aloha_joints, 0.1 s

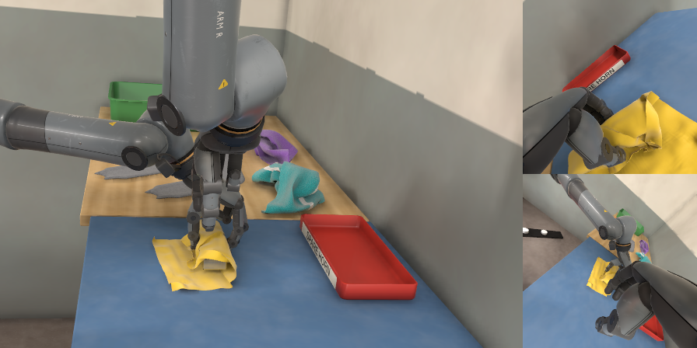R joints 131 52 -144 131 66 5 39, 447 -16 191, 0 1 -100, 25 97 1, 40, tips 17 18 124, 26 75 124, 6 75 124, -13 40 67. L joints 10 46 -32 112 25 -60 33, 550 214 35, -1 0 -100, -98 22 1, 38, tips 16 -11 124, 25 -66 125, 6 -66 125, -13 -42 57. Torso joints 683. Camera 183 -753 494, 39 87 -30, 92 -38 10
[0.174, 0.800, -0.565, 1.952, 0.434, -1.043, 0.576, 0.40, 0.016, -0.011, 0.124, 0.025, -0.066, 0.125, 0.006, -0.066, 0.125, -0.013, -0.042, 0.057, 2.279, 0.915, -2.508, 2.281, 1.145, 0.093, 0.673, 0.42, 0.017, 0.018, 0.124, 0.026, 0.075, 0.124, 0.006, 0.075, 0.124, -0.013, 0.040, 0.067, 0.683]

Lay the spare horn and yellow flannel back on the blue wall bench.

[0.214, 0.797, -0.561, 1.944, 0.458, -1.071, 0.571, 0.24, 0.019, -0.043, 0.117, 0.024, -0.049, 0.120, 0.006, -0.051, 0.119, -0.013, -0.042, 0.056, 2.278, 0.916, -2.507, 2.281, 1.144, 0.092, 0.672, 0.42, 0.017, 0.018, 0.124, 0.026, 0.075, 0.124, 0.006, 0.075, 0.124, -0.013, 0.040, 0.066, 0.684]
